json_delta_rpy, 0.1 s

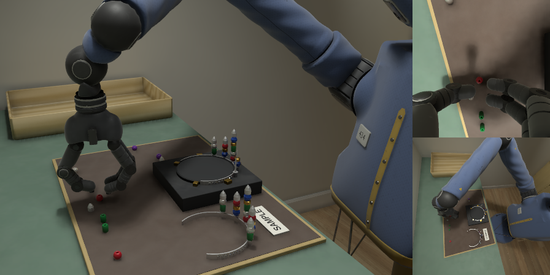R 807 22 821, -1 0 -100, -100 2 1, 17, tips 0 -21 159, 15 19 160, -15 19 160. Base. Camera 767 857 1262, -20 -91 -37, -98 22 0

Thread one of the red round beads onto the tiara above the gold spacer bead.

{"arm": {"position": {"x": 0.8, "y": 0.1, "z": -2.4}}}
